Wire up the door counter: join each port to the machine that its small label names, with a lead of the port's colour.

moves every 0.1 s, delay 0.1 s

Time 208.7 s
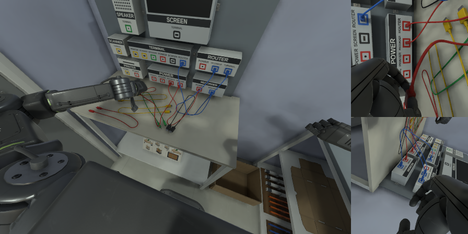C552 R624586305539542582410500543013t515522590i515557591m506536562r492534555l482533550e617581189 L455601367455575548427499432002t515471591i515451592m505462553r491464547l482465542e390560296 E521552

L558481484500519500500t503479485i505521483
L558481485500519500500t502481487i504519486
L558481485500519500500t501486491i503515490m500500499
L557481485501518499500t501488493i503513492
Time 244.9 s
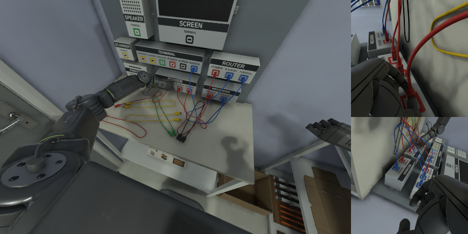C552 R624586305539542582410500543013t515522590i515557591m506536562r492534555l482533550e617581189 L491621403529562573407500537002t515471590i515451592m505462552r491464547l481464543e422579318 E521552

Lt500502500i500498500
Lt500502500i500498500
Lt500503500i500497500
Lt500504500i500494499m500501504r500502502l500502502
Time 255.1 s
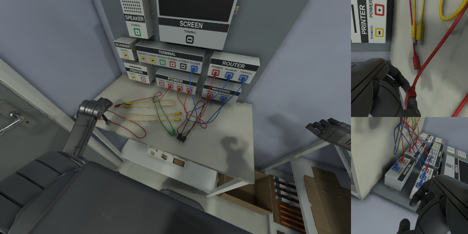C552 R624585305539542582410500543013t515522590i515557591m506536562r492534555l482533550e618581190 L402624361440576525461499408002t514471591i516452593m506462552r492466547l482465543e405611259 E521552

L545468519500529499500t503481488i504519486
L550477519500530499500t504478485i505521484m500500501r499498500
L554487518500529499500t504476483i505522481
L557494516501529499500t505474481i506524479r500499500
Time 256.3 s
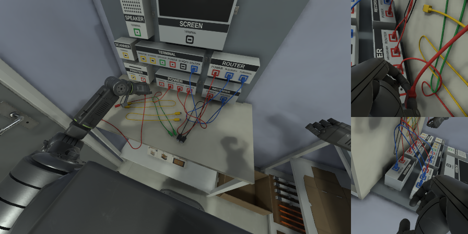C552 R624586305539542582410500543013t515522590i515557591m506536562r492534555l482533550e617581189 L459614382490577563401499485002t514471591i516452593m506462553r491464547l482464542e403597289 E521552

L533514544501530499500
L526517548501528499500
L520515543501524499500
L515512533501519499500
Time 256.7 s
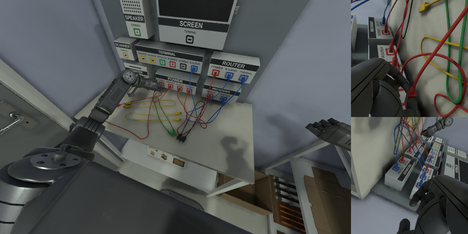C552 R624585305539542582410500543013t515522590i515557591m506536562r492534555l482533550e617581189 L471619397512577563402499520002t514471591i516452593m506462553r491464547l482464542e418596305 E521552

L510506519500512499500
hold
L501500501
Lt504477483i505523481
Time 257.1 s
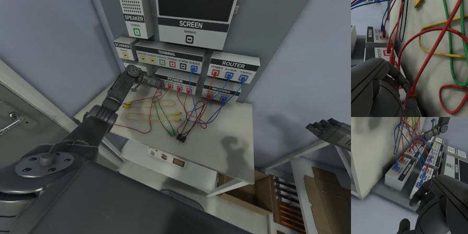C552 R624585305539542582410500543013t515522590i515557591m506536562r492534555l482533550e617581189 L474622404522576561406500534002t514471591i516452593m506462553r491464547l482464542e429591315 E521552

Lt504481488i504519486m500499498r500499499
Lt503485491i503515490l500500499
Lt503486492m500500499
L502498501i503514491m500501501l500501500
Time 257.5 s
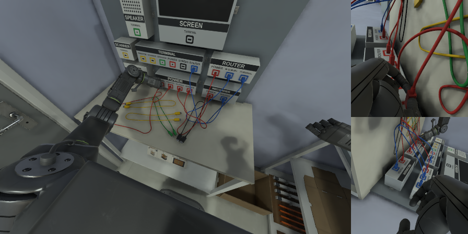C552 R624585305539542582410500543013t515522590i515557591m506536562r492534555l482533550e617581189 L474622404522576561406500534003t514472591i515452593m506461551r491463546l481464542e430591315 E521552

L503497503498500501500
L504497505
L503498505
L502499504
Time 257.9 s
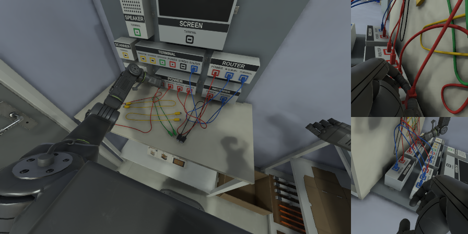C552 R624585305539542582410500543013t515522590i515557591m506536562r492534555l482533550e617581189 L475621405521578559406500534002t514472591i515452593m506462552r491463546l481465542e432589317 E521552

L501499503
L500499504501501500500
L500499504501502500500
L500500503500502500500t501484491i503515490r500501501
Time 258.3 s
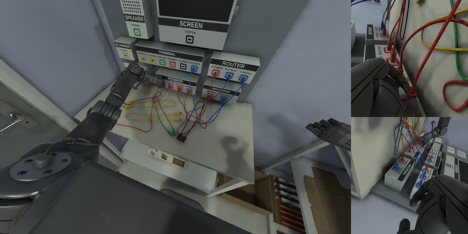C552 R624585305539542582410500543013t515522590i515557591m506536562r492534555l482533550e617581189 L476621407522578559406500534002t515472591i515452593m506462552r491463546l481465542e434588318 E521552

Lt501481489i504517487l501500501
Lt502479487i505519485
Lt502477485i505521483
Lt503475482i506523480
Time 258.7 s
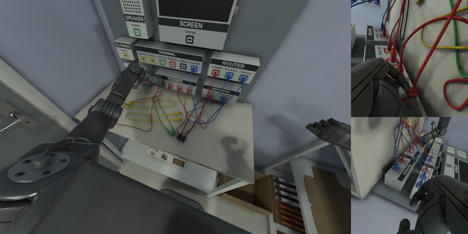C552 R624585305539542582410500543013t515522590i515557591m506536562r492534555l482533550e617581190 L476621408522578559407500536002t516472591i515452592m506462552r492464547l482465543e435586320 E521552

L499500501t503473480i506525478
L500500502
L500500504
L501500505
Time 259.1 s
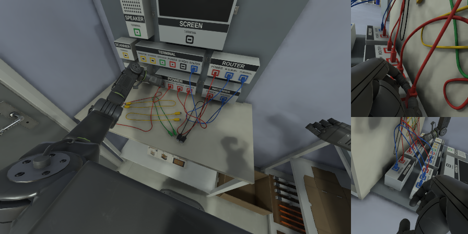C552 R624585305539542582410500543013t515522590i515557591m506536562r492534555l482533550e617581190 L476621408522578559407500536002t516472591i516452593m506462552r492464547l482465543e435586320 E521552

L501500505
L502500506
L502500507
L502501507
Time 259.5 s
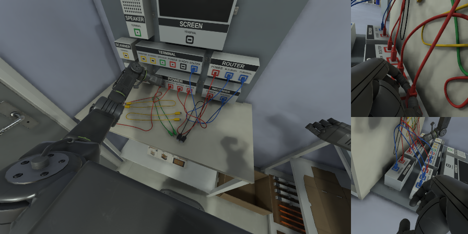C552 R624585305539542582410500543013t515522590i515557591m506536562r492534555l482533550e617581190 L477621409522578559407500536002t516471591i516452593m506462552r492464547l482465543e437585321 E521552

L501500505
L501500505
hold
hold
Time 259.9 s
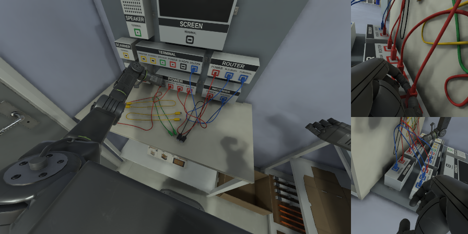C552 R624585305539542582410500543013t515522590i515557591m506536562r492534555l482533550e618581190 L477621410523578559407500536002t516471591i516452592m506462552r492464547l482465543e438584323 E521552

hold
L500500502
L500500500
L499500498
L499500498500500500500
hold
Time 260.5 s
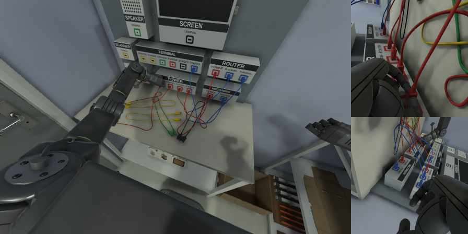C552 R624585305539542582410500543013t515522590i515557591m506536562r492534555l482533550e617581190 L477621409522578559407500536002t516471591i516452593m506462552r492464547l482465543e437585321 E521552

hold
Lt502479486i504521484
Lt500492496i501508496
Lt500501500i500499500
hold
Lt500502500i500498500
Lt501502500i500497500
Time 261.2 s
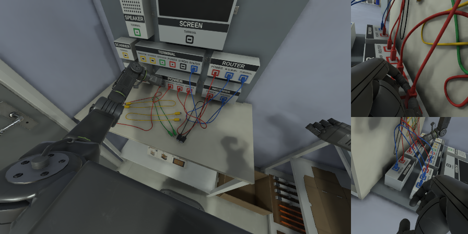C552 R624585305539542582410500543013t515522590i515557591m506536562r492534555l482533550e617581189 L476621409522578559407500536004t516473591i515451593m506462552r492464547l482465543e436585320 E521552

Lt500506499i499494499m500500502r500501501l500500501
Li499493499m500501505r500502503l501502502
Lt498503500i499496499m500500506r500502505l500501504
Lt499500500m500500505r500500504l500501503
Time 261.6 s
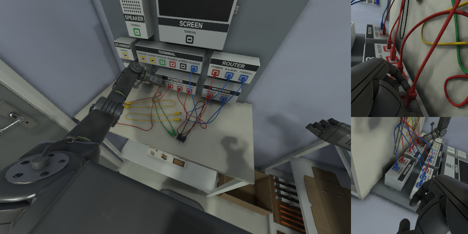C552 R624585305539542582410500543013t515522590i515557591m506536562r492534555l482533550e617581189 L476621409522578559407500536012t516478590i515444592m506463555r492466549l482466544e436585320 E521552

Lm500500505r500500503
Lm500501504l500500503
L499498498r500500502
L497491494
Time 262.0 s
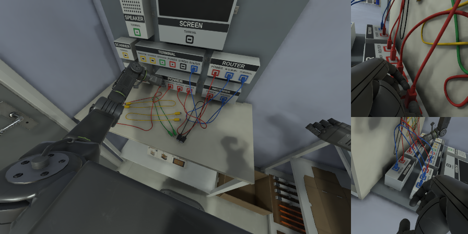C552 R624585305539542582410500543013t515522590i515557591m506536562r492534555l482533550e617581189 L476621409522578559407500536011t515478590i514444592m506464561r492466553l482467548e436585320 E521552

L495483488r500500502
L490477477l501500501e467508485
L485477467500499500500e456509478
L475482460500494500500r500500501e445509468
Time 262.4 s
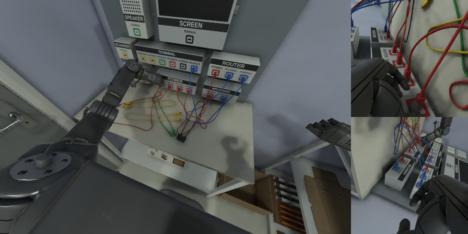C552 R624585305539542582410500543013t515522590i515557591m506536562r492534555l482533550e617581189 L474616404522578559406499535011t515477590i514444592m506464562r492466555l482467549e431587318 E521552

L465487458500488499500
L455494462500480499500
L450500466500475499500
L447503470500472500500
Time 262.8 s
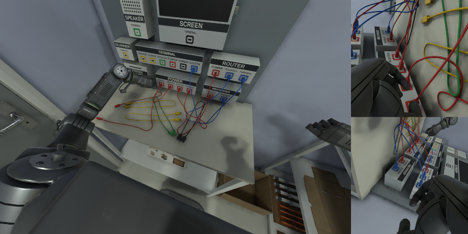C552 R624586305539542582410500543013t515522590i515557591m506536562r492534555l482533550e617581189 L462612390512577562402500519011t515477590i514444592m506464562r492466555l482467550e410590305 E521552

L446504471500472500500
L446504471500472500500
L447504471501472500500e464480453
L448504472501472500500e476494454
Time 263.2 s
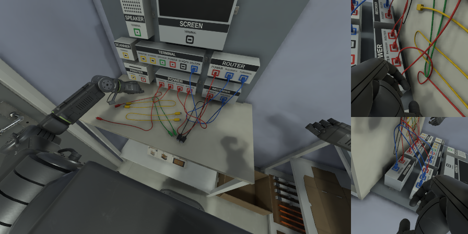C552 R624586305539542582410500543013t515522590i515557591m506536562r492534555l482533550e617581189 L442613380490577563401500484011t515477590i514444592m506464562r492466556l482467550e392584287 E521552

L447505472500472500500e488511453
L445505472500471500500
L443505472500470500500
L443506471500470501500
